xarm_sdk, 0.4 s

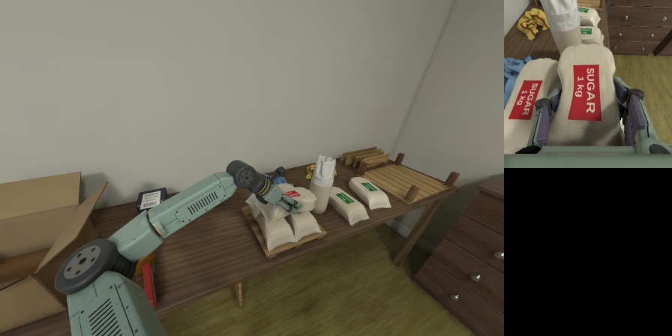R 661 -349 175, 4 -75 -66, -100 -5 0, 74. Base. Camera 241 -34 593, 81 -32 -48, -37 -93 0
arm.set_servo_cartesian([661.5, -348.5, 175.4, -179.7, -49.1, -87.6])
arm.set_gripper_position(523)
base.move(0.0, 0.0, 0.0)

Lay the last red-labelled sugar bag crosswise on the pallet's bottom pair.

arm.set_servo_cartesian([657.2, -353.8, 126.7, -179.4, -49.0, -88.7])
arm.set_gripper_position(495)
